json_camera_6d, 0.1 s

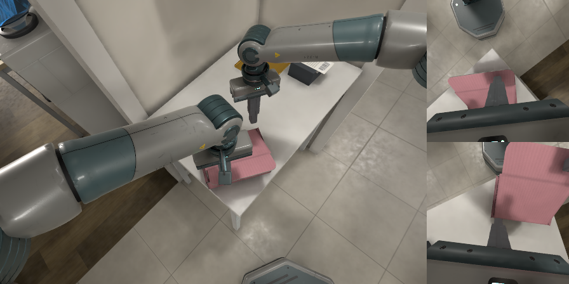R 130 -77 703, 12 55 82, -97 26 -3, 0. L 33 84 600, 10 47 88, -97 26 -3, 0. Base. Camera 1539, -10 -47 -88
{"right": {"position": [0.130, -0.077, 0.703], "rotation": [0.225, 0.794, -0.566, -0.967, 0.255, -0.026], "gripper": 0.000}, "left": {"position": [0.033, 0.084, 0.600], "rotation": [0.241, 0.843, -0.480, -0.965, 0.261, -0.026], "gripper": 0.000}, "base": [0.000, 0.000, 0.000]}

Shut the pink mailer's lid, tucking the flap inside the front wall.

{"right": {"position": [0.075, -0.056, 0.730], "rotation": [0.221, 0.773, -0.595, -0.966, 0.258, -0.024], "gripper": 0.000}, "left": {"position": [0.034, 0.087, 0.602], "rotation": [0.240, 0.843, -0.482, -0.965, 0.260, -0.027], "gripper": 0.000}, "base": [0.000, 0.000, 0.000]}
